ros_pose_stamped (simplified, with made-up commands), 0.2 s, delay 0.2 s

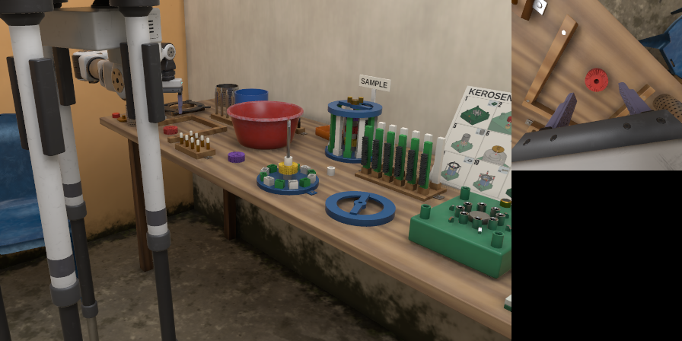R 724 350 90, -1 -2 -100, -54 84 -1, 78. Base. Camera -674 -963 558, 78 51 -35, 55 -84 0
pose: {position: {x: 0.7244, y: 0.3504, z: 0.0897}, orientation: {x: 0.280, y: -0.960, z: 0.009, w: 0.006}}
gripper: {position: 0.0778}
base: {forward: 0.0000, left: 0.0000, turn_left: 0.000}

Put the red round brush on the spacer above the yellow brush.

pose: {position: {x: 0.7255, y: 0.3506, z: 0.0244}, orientation: {x: 0.280, y: -0.960, z: 0.008, w: 0.004}}
